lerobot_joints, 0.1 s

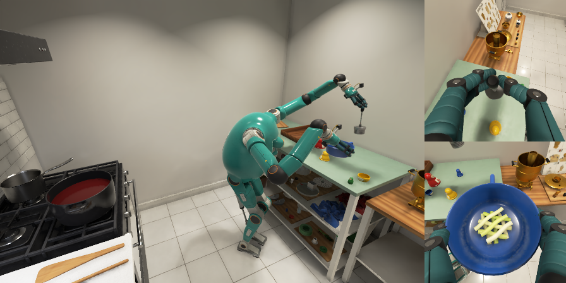R joints 68 70 -9 119 91 -78 102, 498 -161 305, 49 59 -64, 76 -65 -1, 122, tips 0 -75 144, 12 66 147, -12 63 148. L joints 111 77 -48 86 -87 79 -76, 617 248 437, 67 -32 -67, -43 -90 0, 4, tips 0 10 144, 12 -7 145, -12 -16 146. Torso joints 443. Base. Camera 378 -1317 795, -45 80 -40, 88 47 -4
{"right_j1.pos": 68.0, "right_j2.pos": 69.8, "right_j3.pos": -9.4, "right_j4.pos": 119.5, "right_j5.pos": 91.5, "right_j6.pos": -78.3, "right_j7.pos": 101.7, "right_grip.pos": 97, "right_thumb_x.pos": 0.0, "right_thumb_y.pos": -75.1, "right_thumb_z.pos": 143.6, "right_index_x.pos": 11.5, "right_index_y.pos": 65.7, "right_index_z.pos": 146.7, "right_middle_x.pos": -11.5, "right_middle_y.pos": 62.7, "right_middle_z.pos": 147.6, "left_j1.pos": 111.1, "left_j2.pos": 76.6, "left_j3.pos": -48.2, "left_j4.pos": 85.9, "left_j5.pos": -87.2, "left_j6.pos": 79.2, "left_j7.pos": -75.7, "left_grip.pos": 4, "left_thumb_x.pos": 0.0, "left_thumb_y.pos": 10.3, "left_thumb_z.pos": 143.8, "left_index_x.pos": 11.5, "left_index_y.pos": -6.8, "left_index_z.pos": 144.6, "left_middle_x.pos": -11.5, "left_middle_y.pos": -15.7, "left_middle_z.pos": 145.8, "t1.pos": 442.6, "forward.pos": 0.0, "left.pos": 0.0, "turn_left.pos": 0.0}

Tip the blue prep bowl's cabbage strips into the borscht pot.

{"right_j1.pos": 67.9, "right_j2.pos": 69.9, "right_j3.pos": -9.3, "right_j4.pos": 119.4, "right_j5.pos": 91.6, "right_j6.pos": -78.3, "right_j7.pos": 101.6, "right_grip.pos": 85, "right_thumb_x.pos": 0.0, "right_thumb_y.pos": -51.5, "right_thumb_z.pos": 150.2, "right_index_x.pos": 11.5, "right_index_y.pos": 36.8, "right_index_z.pos": 149.6, "right_middle_x.pos": -11.5, "right_middle_y.pos": 32.4, "right_middle_z.pos": 149.3, "left_j1.pos": 111.1, "left_j2.pos": 76.6, "left_j3.pos": -48.2, "left_j4.pos": 86.0, "left_j5.pos": -87.3, "left_j6.pos": 79.1, "left_j7.pos": -75.6, "left_grip.pos": 0, "left_thumb_x.pos": 0.0, "left_thumb_y.pos": -10.8, "left_thumb_z.pos": 132.1, "left_index_x.pos": 11.5, "left_index_y.pos": 2.2, "left_index_z.pos": 140.6, "left_middle_x.pos": -11.5, "left_middle_y.pos": 10.3, "left_middle_z.pos": 132.9, "t1.pos": 442.8, "forward.pos": 2.6, "left.pos": -18.9, "turn_left.pos": -6.8}
